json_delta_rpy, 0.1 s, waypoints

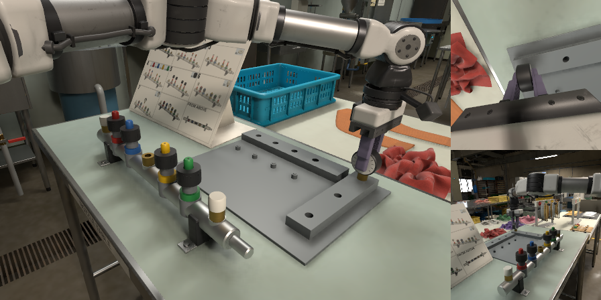R 847 -223 65, -1 1 -100, -98 19 1, 24. Base. Camera 262 -335 351, 70 56 -45, 63 -78 1

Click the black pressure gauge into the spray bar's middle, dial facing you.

{"arm": {"position": {"x": -1.8, "y": 2.4, "z": 18.8}, "rotation": {"roll": 0.0, "pitch": 0.0, "yaw": 0.3}, "grip": 0.10}, "base": {"forward": -0.2, "left": 0.2, "turn_left": 0.0}}
